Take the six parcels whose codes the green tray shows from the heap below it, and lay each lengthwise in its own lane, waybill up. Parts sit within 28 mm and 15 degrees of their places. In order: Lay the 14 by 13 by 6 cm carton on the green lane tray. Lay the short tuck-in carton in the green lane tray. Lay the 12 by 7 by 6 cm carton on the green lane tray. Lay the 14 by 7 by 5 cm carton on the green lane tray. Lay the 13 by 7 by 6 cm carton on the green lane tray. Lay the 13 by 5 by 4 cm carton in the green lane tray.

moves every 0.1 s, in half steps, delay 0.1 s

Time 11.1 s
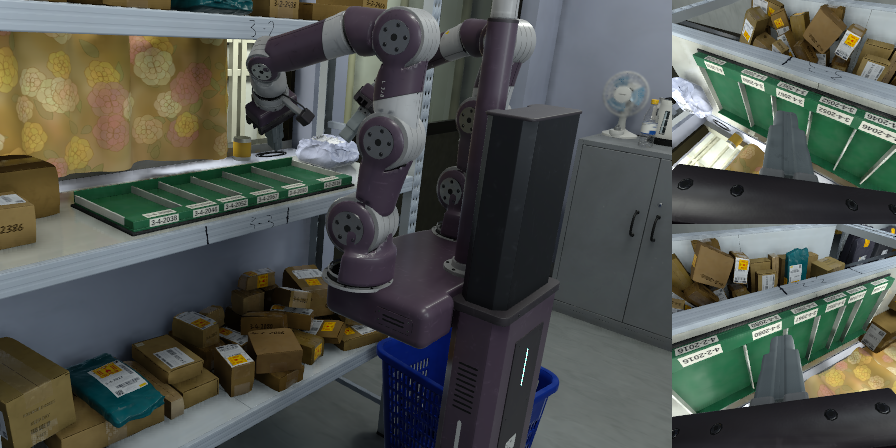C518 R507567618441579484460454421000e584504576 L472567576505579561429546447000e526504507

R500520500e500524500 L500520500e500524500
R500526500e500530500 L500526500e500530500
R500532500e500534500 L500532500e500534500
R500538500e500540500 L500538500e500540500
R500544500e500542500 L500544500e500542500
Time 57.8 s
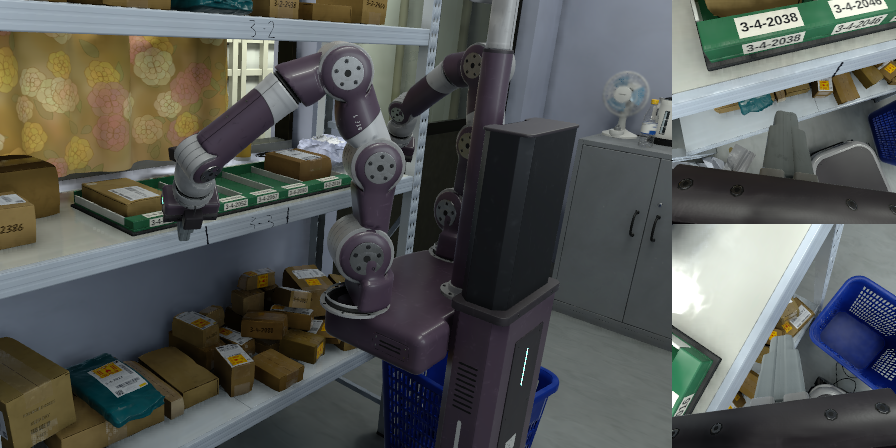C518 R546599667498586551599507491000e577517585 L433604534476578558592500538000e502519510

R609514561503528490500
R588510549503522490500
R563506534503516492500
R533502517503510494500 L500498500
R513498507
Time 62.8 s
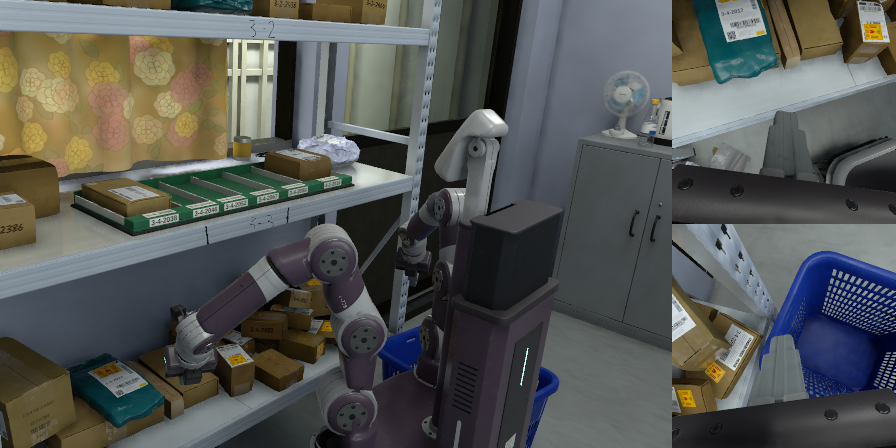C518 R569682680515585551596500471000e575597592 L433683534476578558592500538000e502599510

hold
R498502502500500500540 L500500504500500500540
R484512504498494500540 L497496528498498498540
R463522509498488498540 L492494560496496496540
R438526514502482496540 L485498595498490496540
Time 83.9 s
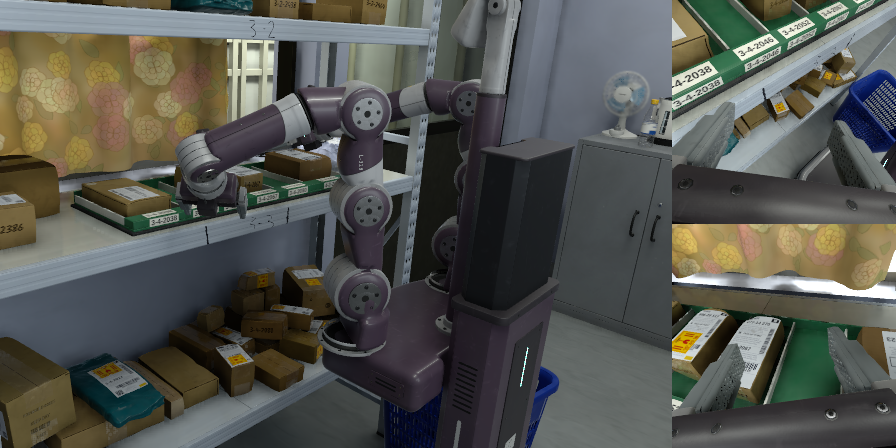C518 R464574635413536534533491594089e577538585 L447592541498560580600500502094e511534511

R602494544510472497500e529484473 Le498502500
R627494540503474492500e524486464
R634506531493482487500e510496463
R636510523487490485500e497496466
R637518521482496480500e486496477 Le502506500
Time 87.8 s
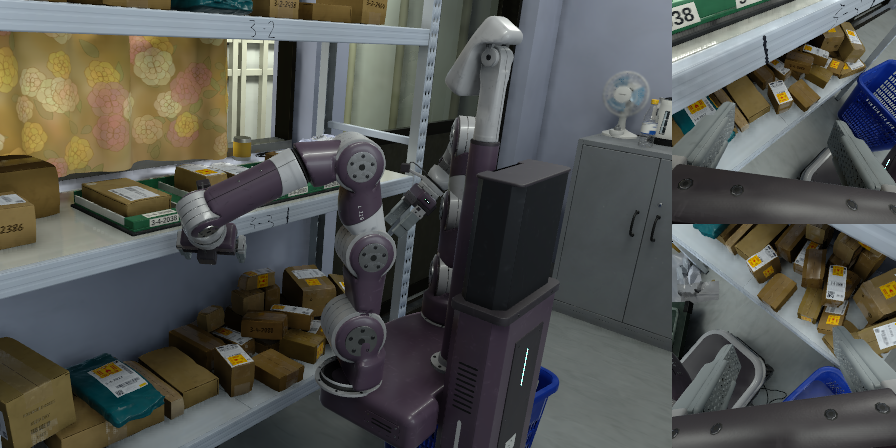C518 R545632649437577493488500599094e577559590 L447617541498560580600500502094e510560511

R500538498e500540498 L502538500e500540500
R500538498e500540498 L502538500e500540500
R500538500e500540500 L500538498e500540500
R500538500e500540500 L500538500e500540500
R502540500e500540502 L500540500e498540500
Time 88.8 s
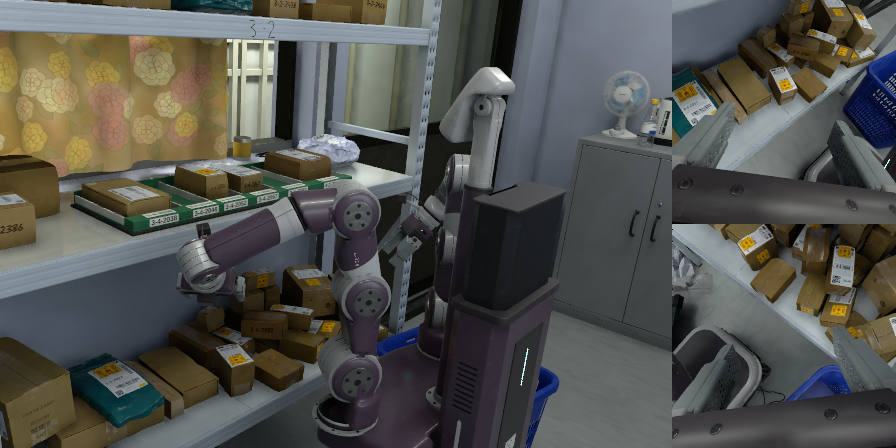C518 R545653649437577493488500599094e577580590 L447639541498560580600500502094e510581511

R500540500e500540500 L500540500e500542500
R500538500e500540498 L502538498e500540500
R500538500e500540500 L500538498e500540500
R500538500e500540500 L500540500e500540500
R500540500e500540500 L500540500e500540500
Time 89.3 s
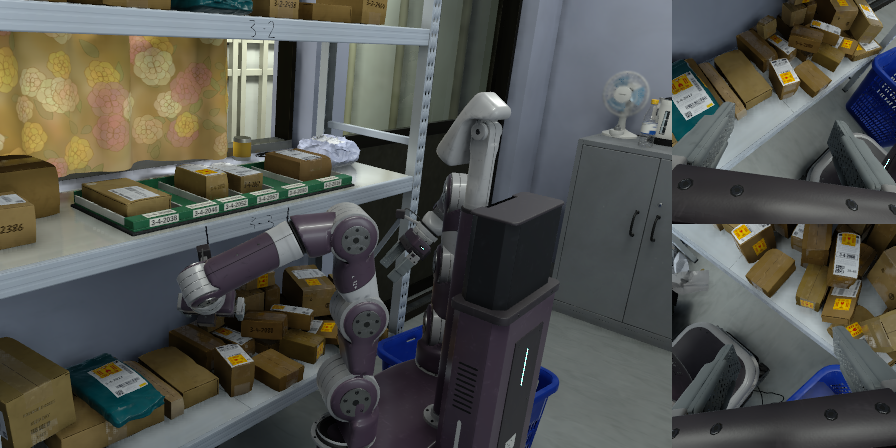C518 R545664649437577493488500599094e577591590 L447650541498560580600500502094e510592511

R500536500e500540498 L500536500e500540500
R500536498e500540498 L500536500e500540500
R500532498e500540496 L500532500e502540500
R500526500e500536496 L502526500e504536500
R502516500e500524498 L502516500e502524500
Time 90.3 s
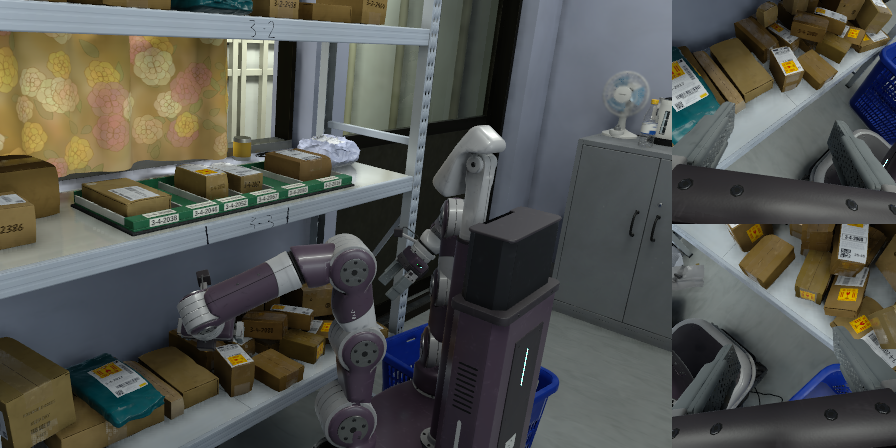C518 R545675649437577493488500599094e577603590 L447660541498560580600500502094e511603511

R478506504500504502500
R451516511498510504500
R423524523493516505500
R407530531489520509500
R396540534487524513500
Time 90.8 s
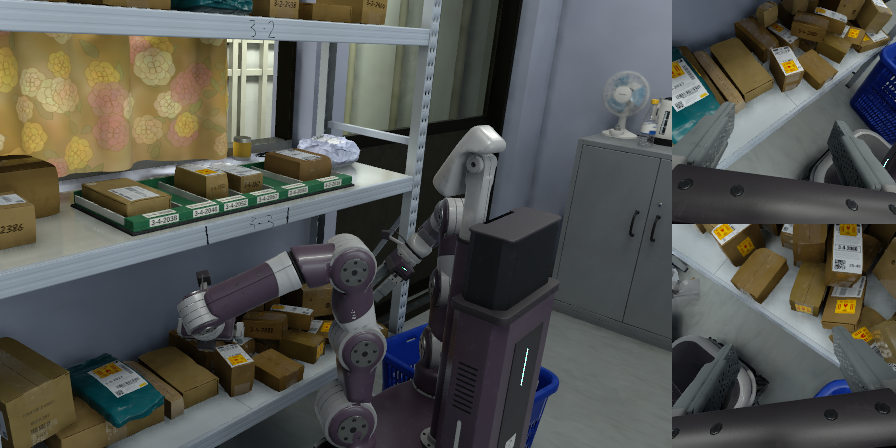C518 R530680653434575495498504600094e575603595 L447661541498560580600500502094e511603511

R395548530489524515500
R391546528493522513500
R389538526495518512500
R387524527495512510500
R384514533497508506500
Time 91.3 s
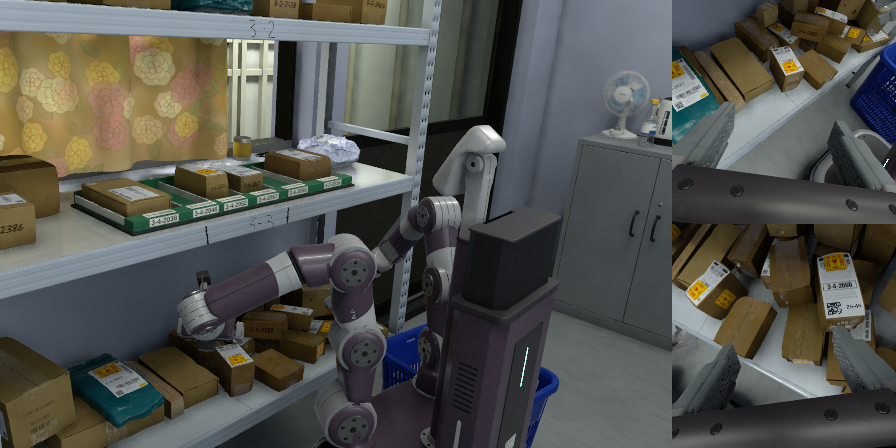C518 R500691661427568500513513598094e565608611 L447661541498560580600500502094e511603511

R382506535498504504500
R382502535498504504500
R382500537496504504500
R384500537
R386502535498502502500
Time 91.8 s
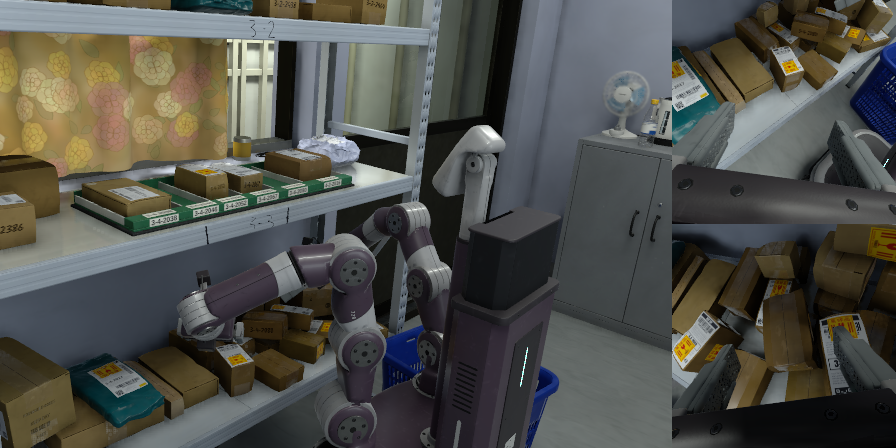C518 R469693670426568499515517597094e548618623 L447661541498560580600500502094e511603511

R397506530498502502500
R426518519
R461526506
R486520501
R496506500
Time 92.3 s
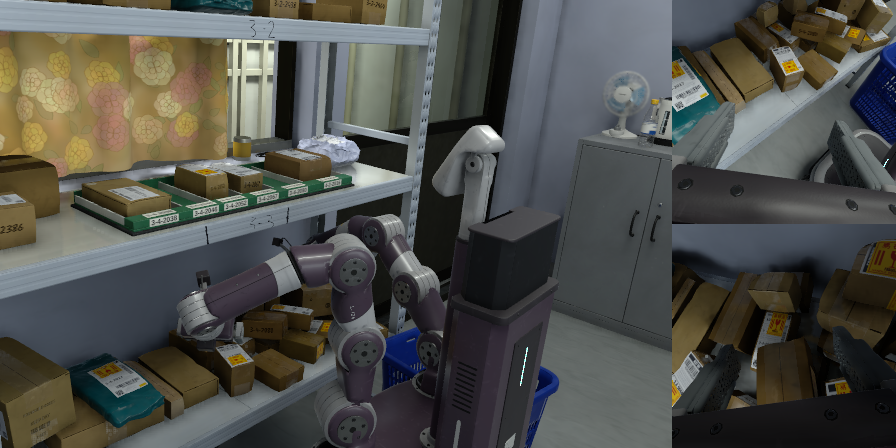C518 R453698674426567499516518597094e538628628 L447661541498560580600500502094e511603511

hold
hold
R499518486507500491500
R496536474514500479500
R495546471516500475500
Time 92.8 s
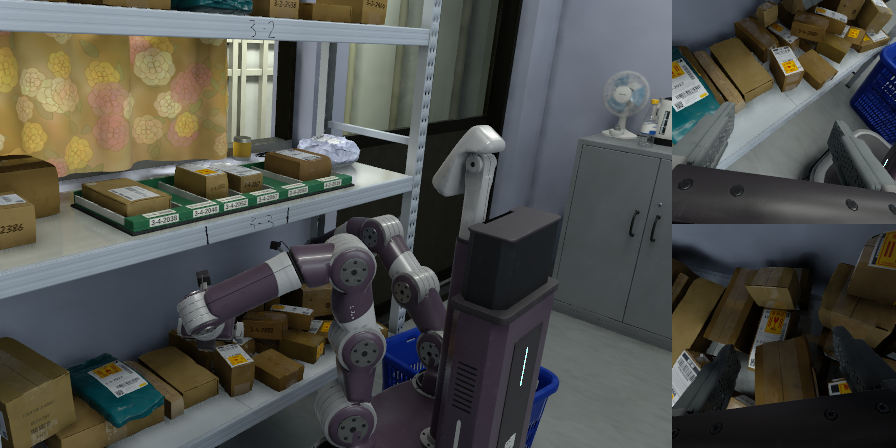C518 R452702671431572503517512598094e536627626 L447661541498560580600500502094e511603511

R494550475512500475500
R493552485506498478500
R492546495502498482500
R494534499499500490500
R496522498498500498460
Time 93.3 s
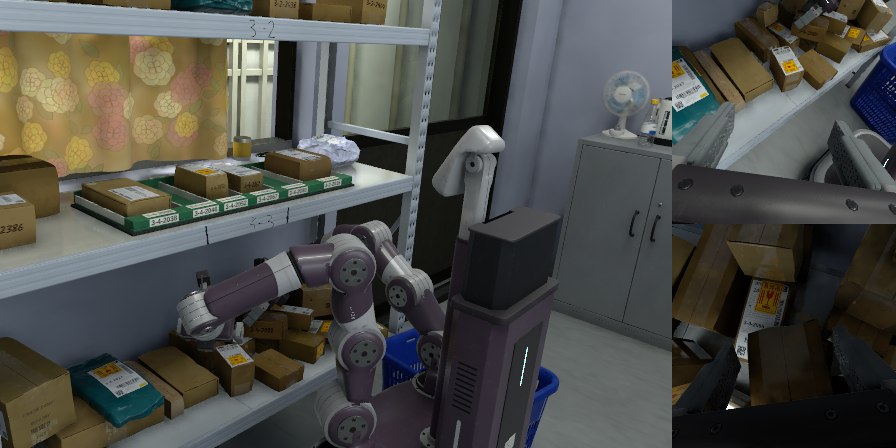C518 R450715668444583506517505598094e529632625 L447661541498560580600500502094e511603511

R498510498500500500460
R500504500500500500460
R500504500500500500490
R500504500500500500490
R500504500500500500490
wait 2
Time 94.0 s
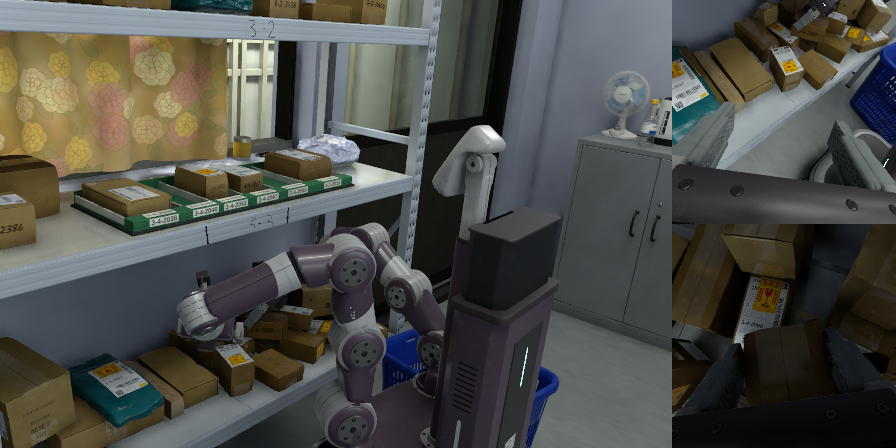C518 R450716668444583506517505598078e528633626 L447661541498560580600500502094e511603511

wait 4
R502480498501500508500 L498502520511498491500
R503456494502500518500 L494506540522494480500
R501438490495500530500 L491510553531492473500
R499438490489500535500 L490510561535492469500
R495450491478500536500 L490510567537492467500
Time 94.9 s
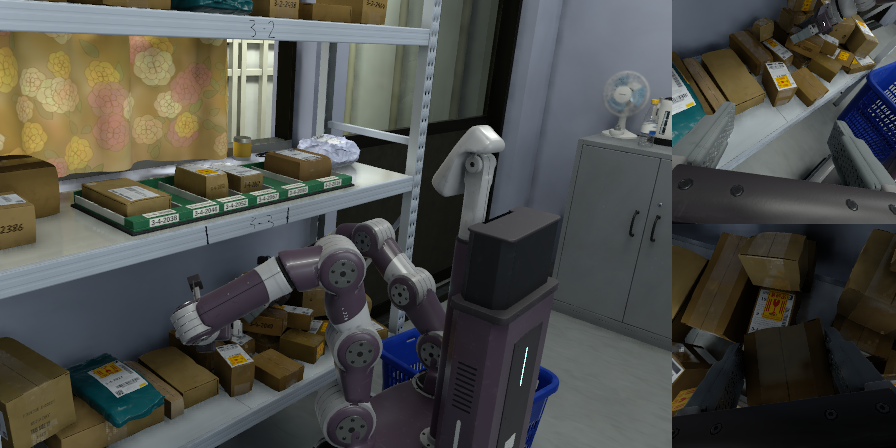C518 R450707667432574505516509598078e534628624 L445662550503547588599484505094e502605510

R491460489469500533500 L490510567536490463500
R487470489461500528500 L488510563534490461500
R487474487459500526500 L488510561534492461500
R488476477458500524500 L488510561532494461500
R487472467456502522500 L488510559530494461500
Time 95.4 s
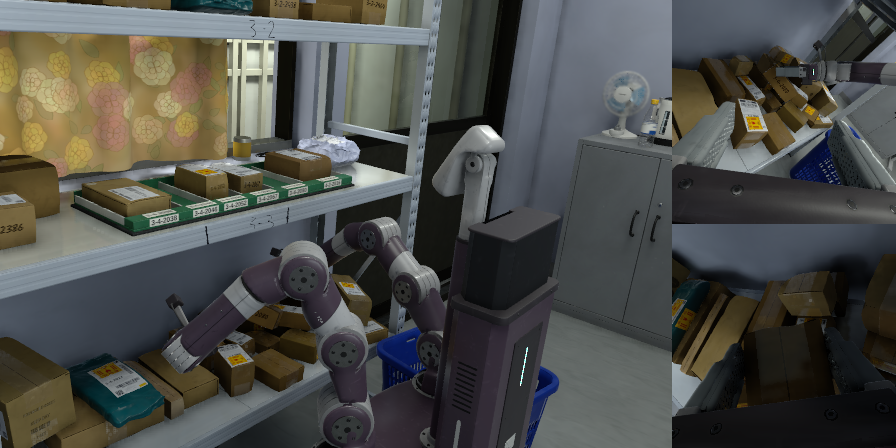C518 R447699663415551486511542590078e536631629 L442665567507516598587451502094e487610512

R481466450456504522500 L488510559530494459500
R472458435458504520500 L486510559528494456500
R459448424458502518500 L487512557526496456500
R450440417460500518500 L487512557526496456500
R442432416460502520500 L487512557524496454500
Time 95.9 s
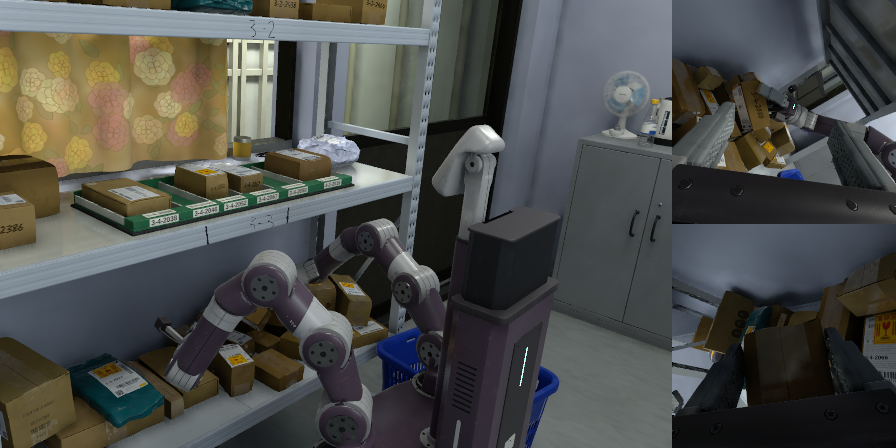C518 R438688648407527474503575566078e532630625 L438668583504489599562422489094e472619520

R441426420462502522500 L485510557524496454500
R451420427464502523500 L485510557522496454500
R464418436466502521500 L485512555520498454500
R482426452474502518500 L490510545518498462500
R495444467483502514500 L491508535513498469500
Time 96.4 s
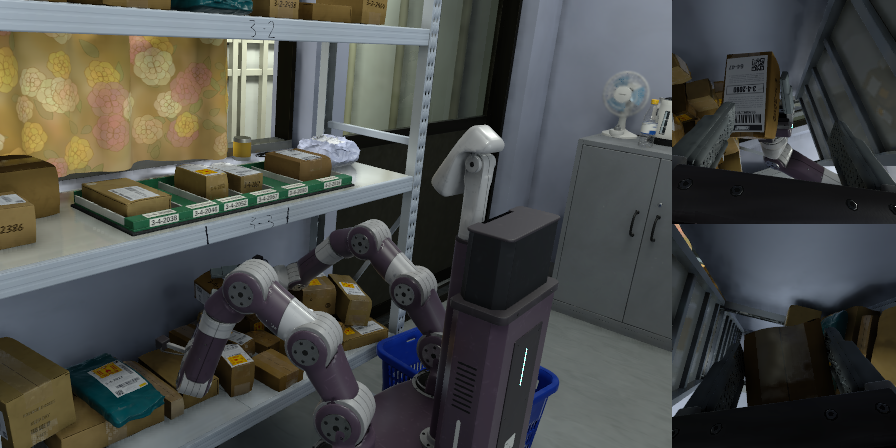C518 R425668629404500471488592539078e529627615 L433672598494470595526407473094e465628533

R500468484 L496504520508498483500
R501488494496500502500
hold
L502498500
hold
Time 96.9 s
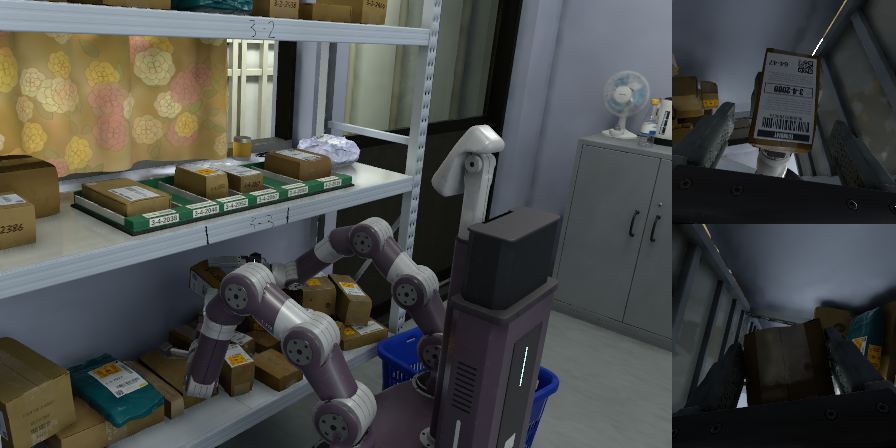C518 R425663626404494472484593533078e529626613 L432673601489467594517407469094e464630535

hold
L494490516498502500500
L489482531
L490478541
L494480544500500500500
L496482544
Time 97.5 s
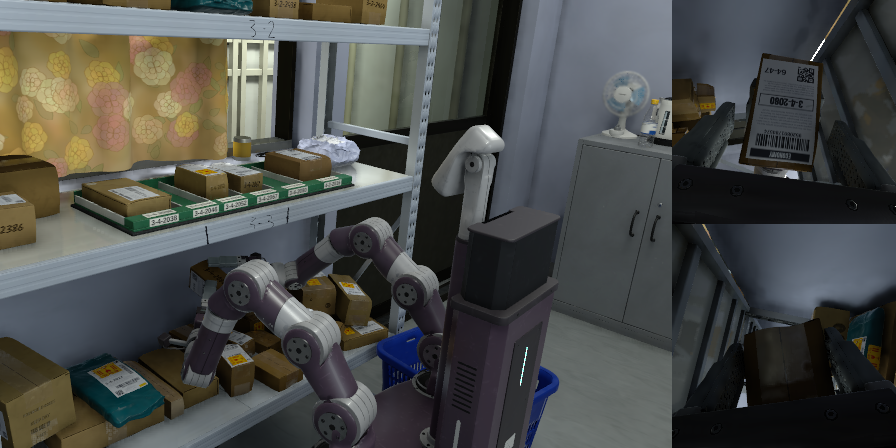C518 R425663626404494472484593533078e529626613 L430669609491467594516406469094e466629539

L496482540
L499486530
L500490520500500500460
L499494510500500500460
L499496506500500500460
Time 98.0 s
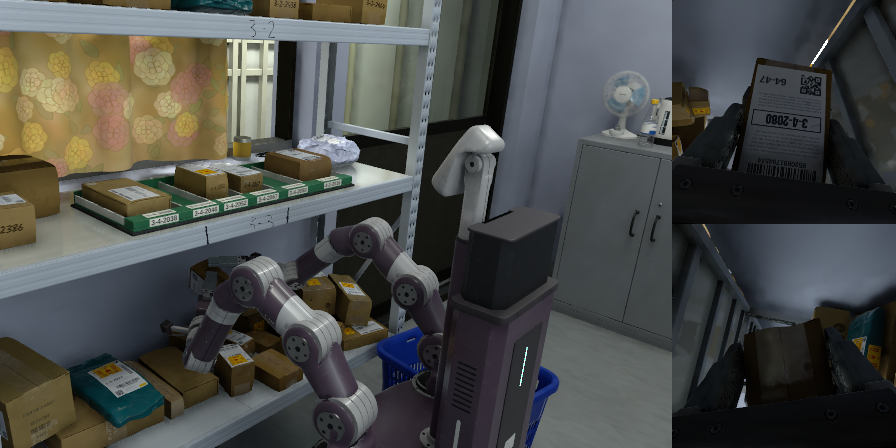C518 R425663626404494473484593533078e529626613 L430667616491467594516406469079e467629542

L502496504500500500490
L502496502500500500490
L502496502500500500490
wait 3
R500500496500500500516
hold
hold
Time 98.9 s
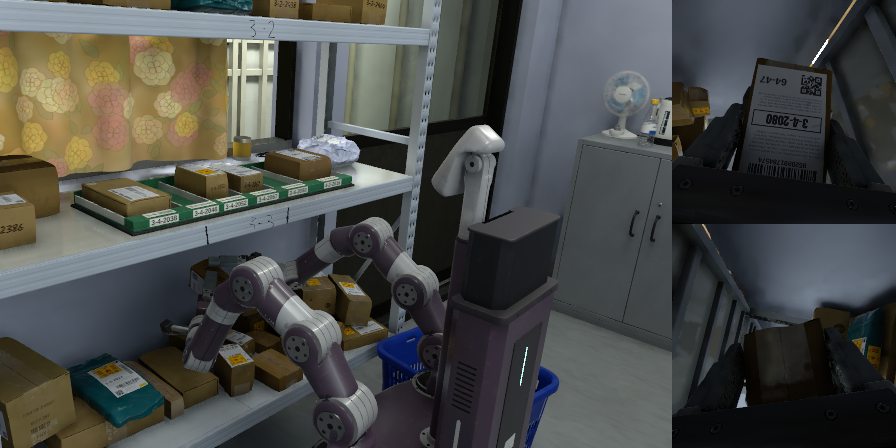C518 R425663626404494473485593533094e529626613 L430667617491468594516406469079e467629542

hold
R516498504
R541500510
R559500518495504506500 L503502486
R562498524485512513500 L505510464
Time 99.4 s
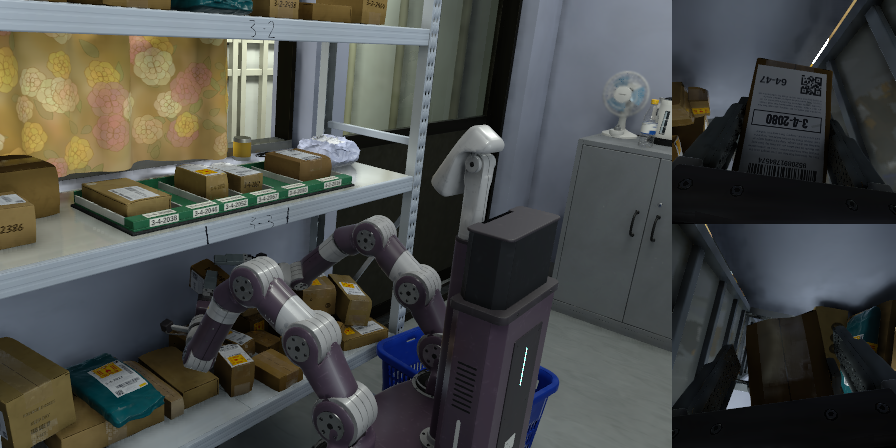C518 R432663628404492474484593532094e533623614 L430667616491468594516406469079e467629541

R546496522474520520500 L510518439497502506500
R522494520465526527500 L518522419495504514500
R506492519463530529500 L526518416492510525500
R504494520461532530500 L533512425488516539500
R510494525461534530500 L538508435483520547500
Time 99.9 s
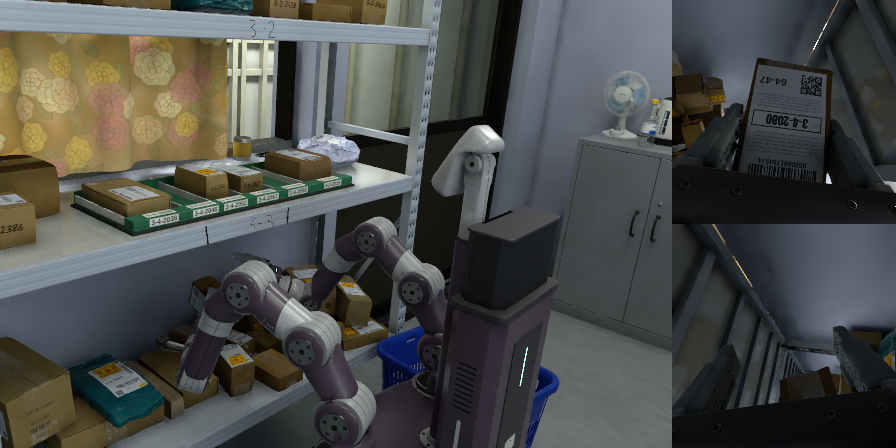C518 R438662633406467503468594510094e530626611 L435672597502473596530408474079e465627530

R511496529461534528500 L540506440483522549500
R517496534461534528500 L538504441483522549500
R520496538461534528500 L538504443481520548500
R526498541461536528500 L538506443481520548500
R530502545461536528500 L538506441483522549500
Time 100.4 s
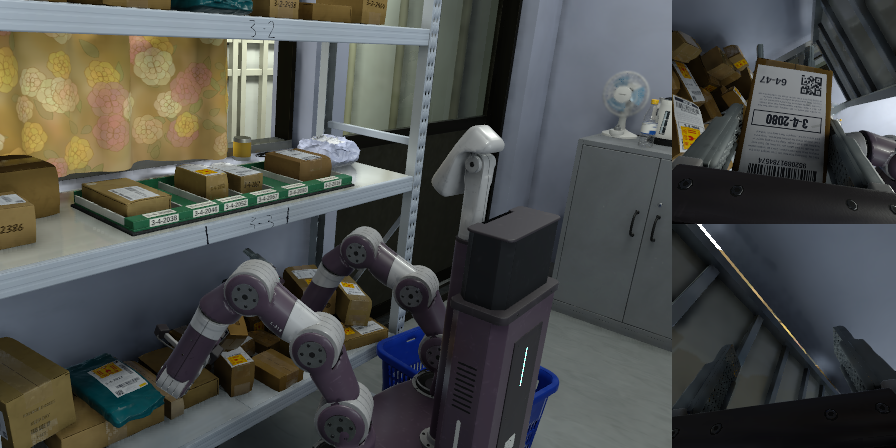C518 R443662643423453544445583492094e523631604 L445674582526495596563426479079e469621519

R532504545461534528500 L534506441483522549500
R534506547459534530500 L534506441481520550500
R534508545461534530500 L536506441481520550500
R532510543461534530500 L534508441481522548500
R530512541461534530500 L532508439481522548500
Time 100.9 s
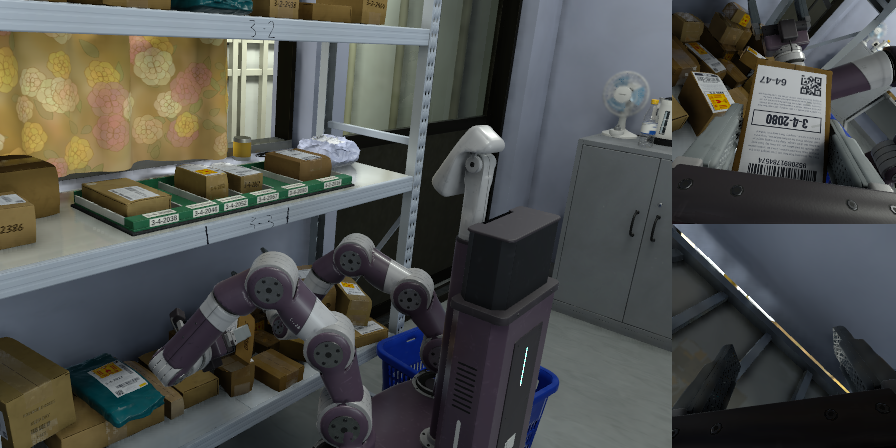C518 R451664655454458578422561487094e519633599 L453676566538524589586456475079e480614513

R528516539461534530500 L532506439481520548500
R527518537461534532500 L532506439481520548500
R525518535461534532500 L530506439481522548500
R523520532463532533500 L525506444482520544500
R525522533463532533500 L523504452484516537500
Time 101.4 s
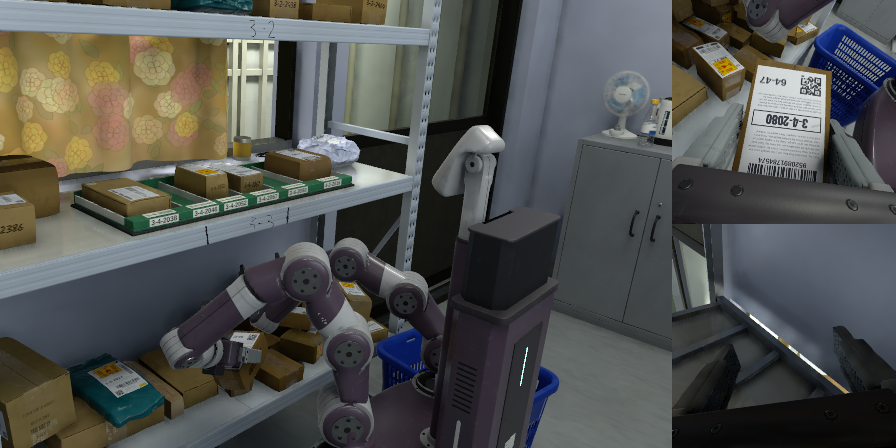C518 R457668665490480597406533497094e515635597 L461678550535554577593491464079e496607511

R527524531463532531500 L517502467490512525500
R525524529461532530500 L508500483
R525524531461532530500 L502498496498502504500
R527524531461532530500
R529524531461532528500
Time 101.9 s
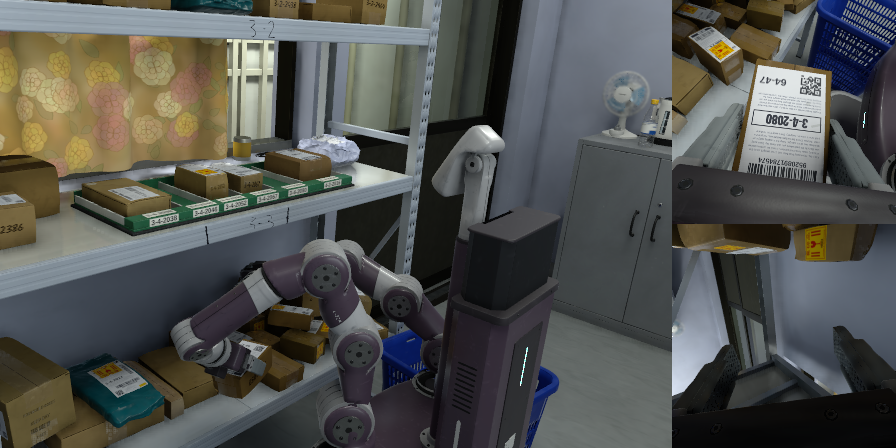C518 R464675673520516597402507519094e513637601 L463679546533561572591499459079e501606511

R529524529463532529500
R531526529461532528500
R531526529461532528500
R531524529459532526500
R531524529459530526500
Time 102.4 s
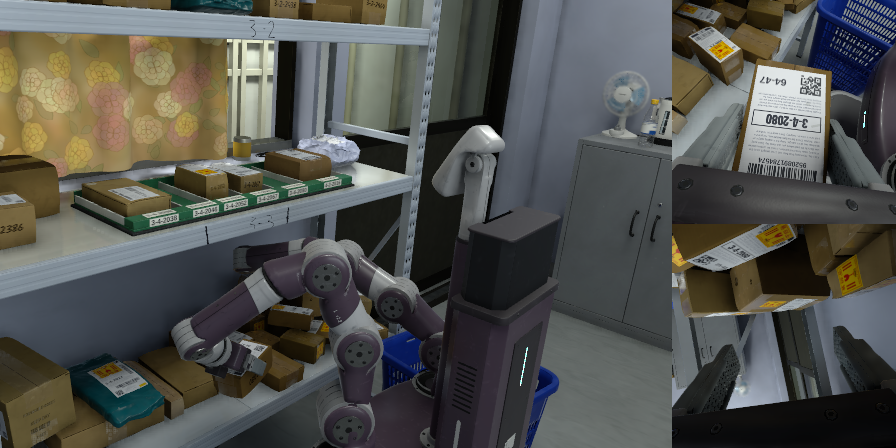C518 R472682681537554575412495547094e513641611 L463679546533561572591500459079e501606511

R530520527464526523500
R526516523472522519500
R517510516481516512500
R509504507
R504500500498502502500
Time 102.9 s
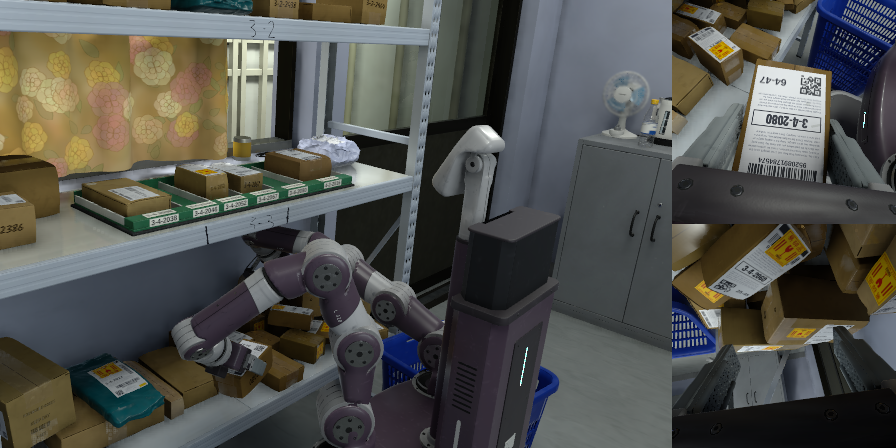C518 R477687686539575554422495563094e513648620 L463679546533561572591500459079e501606511

hold
R502498500
B504500500
B516500500
B531500500
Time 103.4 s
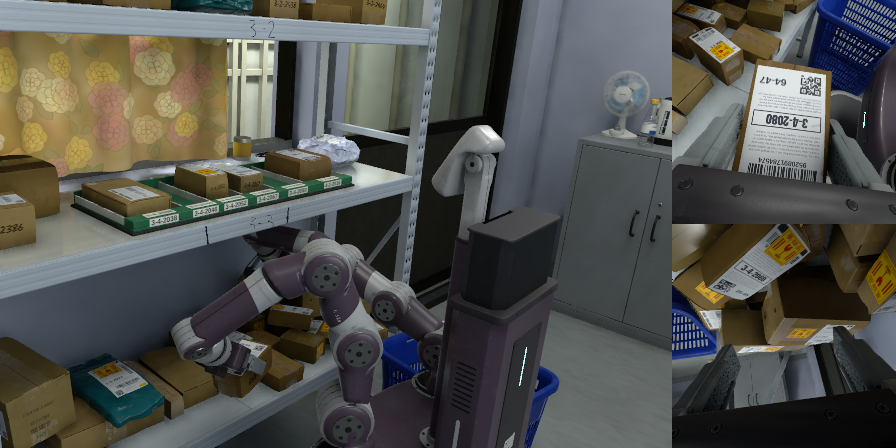C518 R475686687539575554422495563094e512648622 L461679548532561572591500459079e499606513

L498500502 B544500500
B552500501
B554500501
B550500500
B540500500
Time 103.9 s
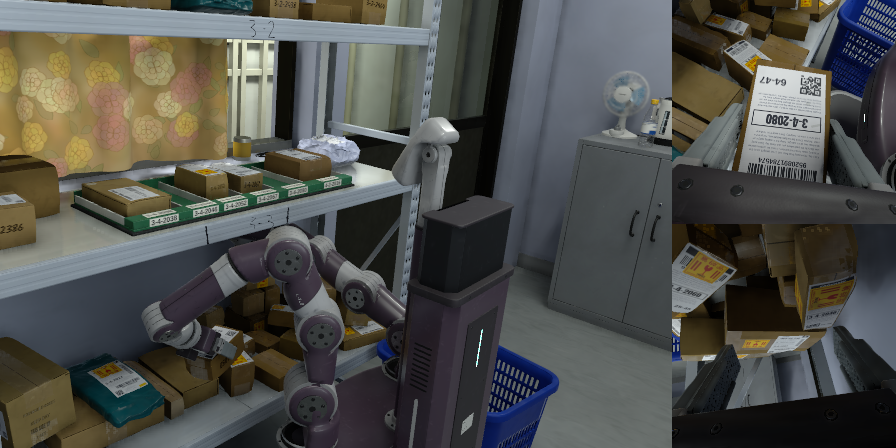C518 R455687704539575554422495563094e492648638 L441679564533561572591499459079e479606529

B524500500
hold
hold
hold
hold
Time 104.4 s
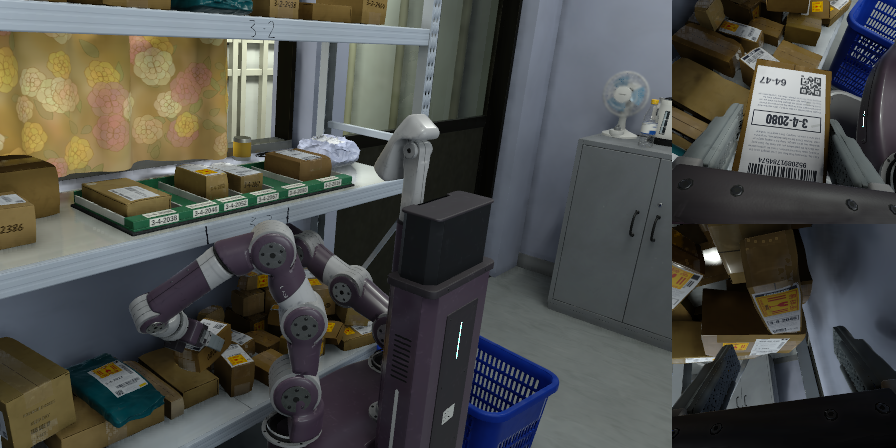C518 R451686707539575554422495563094e487647642 L437679568532561572591500459079e475606533

hold
hold
R505508507508506501484
R511520513514512499500
R512532517512510499500
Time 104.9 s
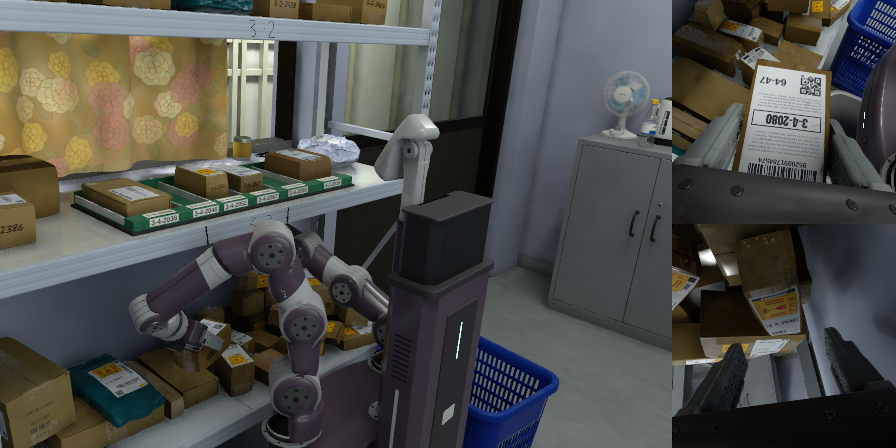C518 R451689709541572556425492566078e487648642 L436679568532561572591500459079e475606533

R511536515508504501500
R509534513504502500500
R507528511
R505524509
R506516505500500500460
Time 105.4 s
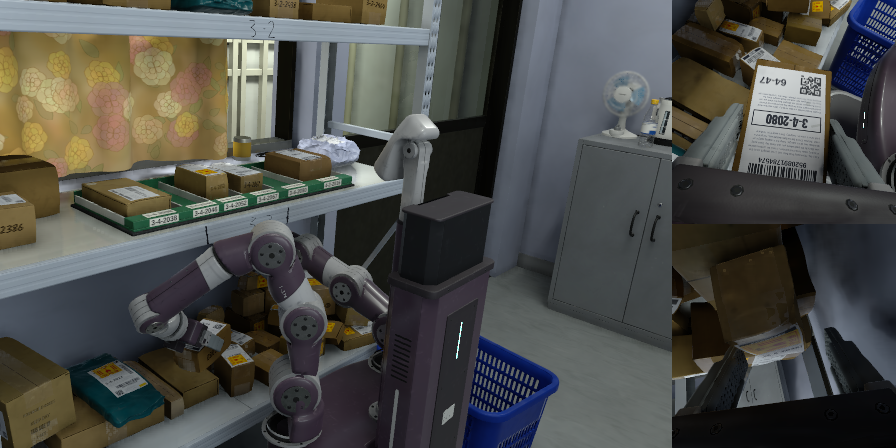C518 R453697712543570557427490567078e487650644 L436679568532561572591500459079e475606533

R504508502500500500460
R502504502500500502460
R502502502500500502490
R500502502500498500490
R500502502500498500490
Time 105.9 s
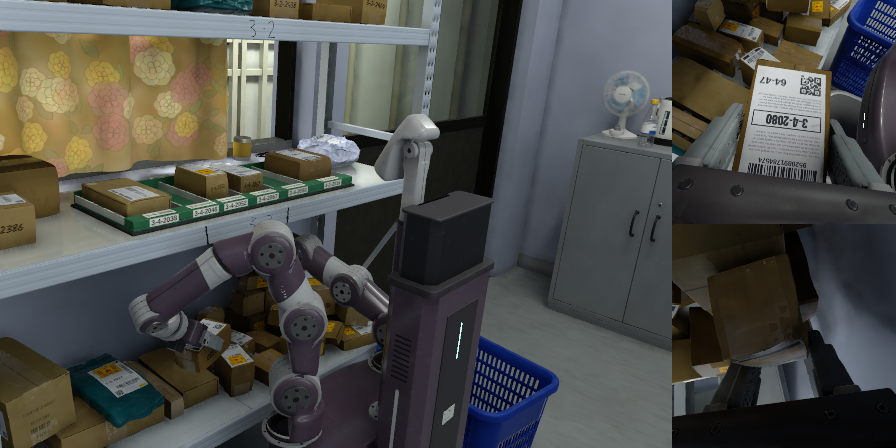C518 R453699713543570557427490567048e487650644 L436679568532561572591500459079e475606533

hold
R502502500
hold
hold
R502488500502502498500
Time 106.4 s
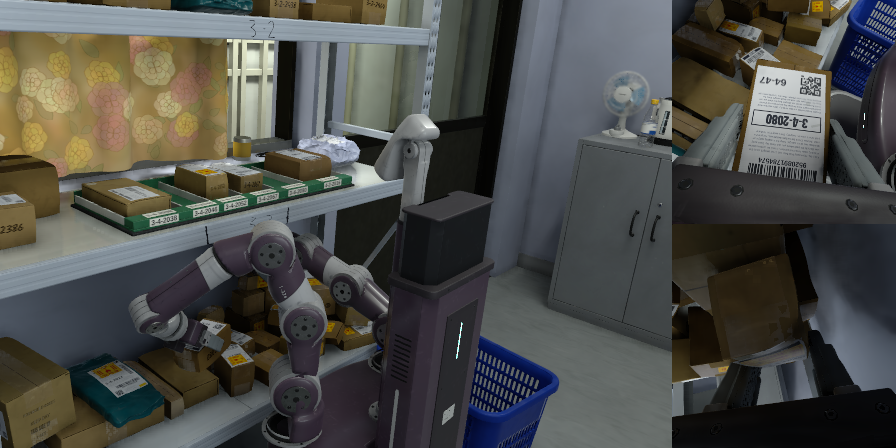C518 R453699713543570557426490567048e487650644 L436679568532561572591500459079e475606533

R502472498505502494500
R500456496509502493500
R501454494509500493500
R503458494507500495500
R503466494507502495500
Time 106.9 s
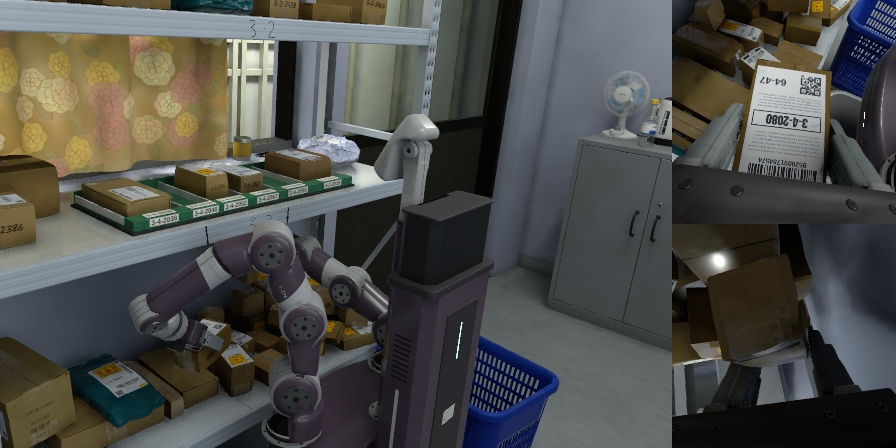C518 R453689712547564561426490567048e486650642 L436679568532561572591500459079e475606533

R502480496
hold
R502498500
hold
B499500500
B491500500
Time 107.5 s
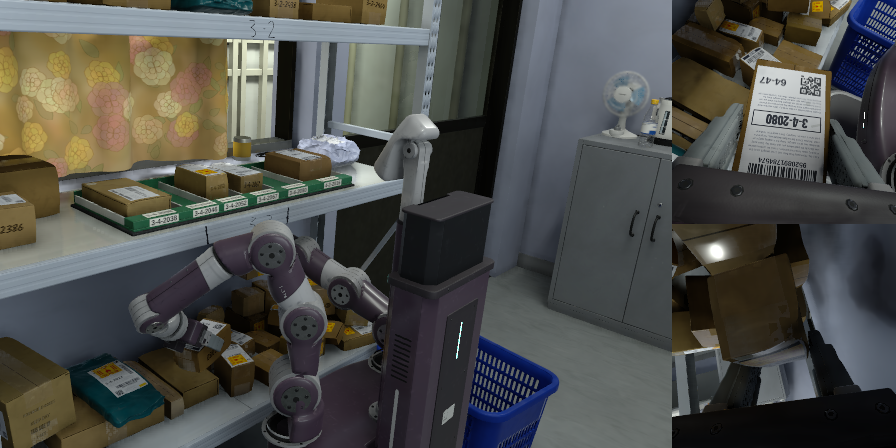C518 R453687711548562562427490567048e485651642 L436679568533561572591500459079e475606533

B476500500
B460500500
B451500500
B451499500
B458499500
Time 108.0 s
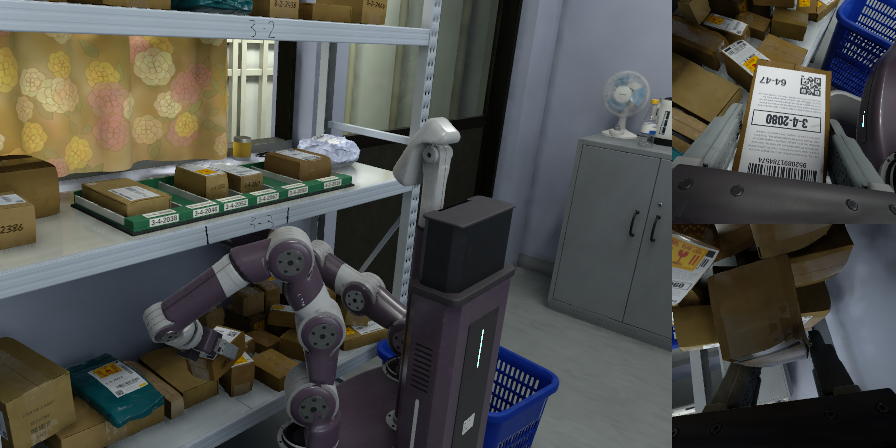C518 R467687700548562562427490567048e501651629 L450679557532561572591500459079e490606520

B471500500
B487500501
hold
hold
hold
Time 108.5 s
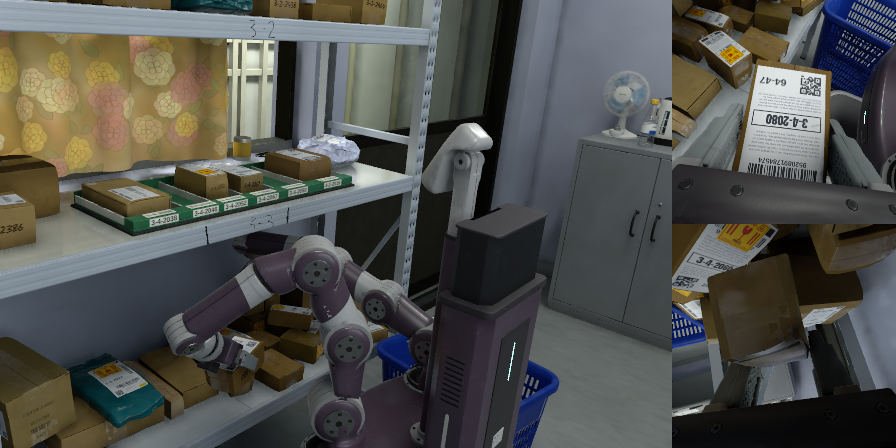C518 R474687694548562562427490567048e506651625 L457679551532561572591499459079e496606515

hold
hold
hold
R514502475507506495500
R529504447513512489500
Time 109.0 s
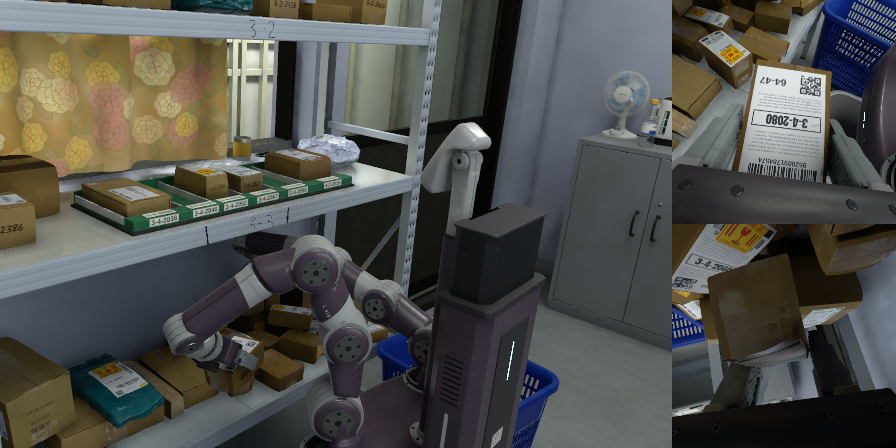C518 R475687694549562562427490568048e507650624 L458679551532561572591499459079e496606515

R550504418517516486500
R570504400520520482500
R588500398518520480500
R601492405512518481500
R614482418506514484500
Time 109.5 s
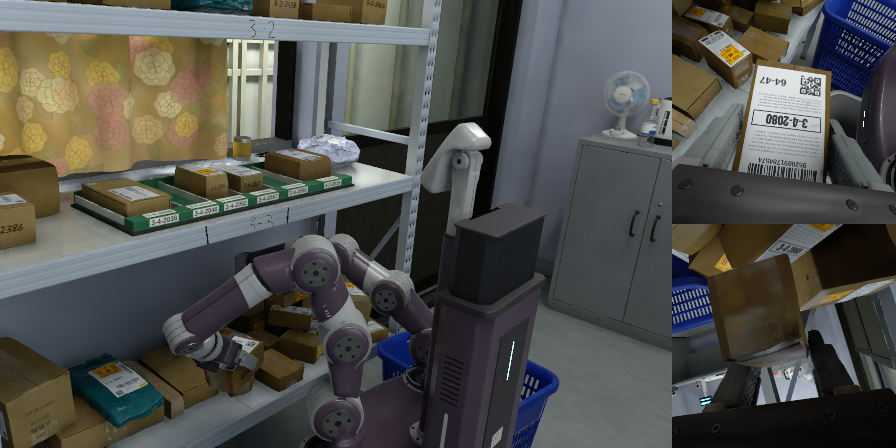C518 R491689671565543563435489575048e513633611 L458679551533561572591499459079e496606515

R619472435501510488500
R622462447
R621456451496504500500
R621466449491506507500
R622480445487508513500
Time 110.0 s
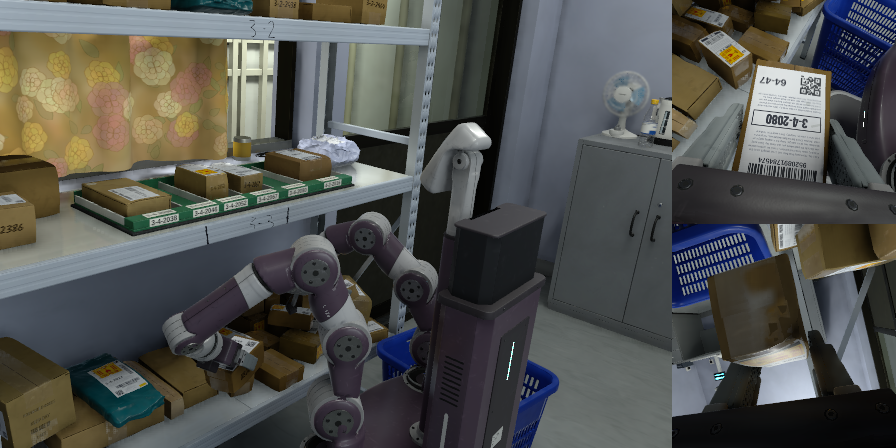C518 R522680655570539560438492578048e536614601 L458679551533561572591499459079e496606515

R618498443481508514500
R612510444474508516500
R591512454477508512500
R563510468483506508500
R534506481489504505500
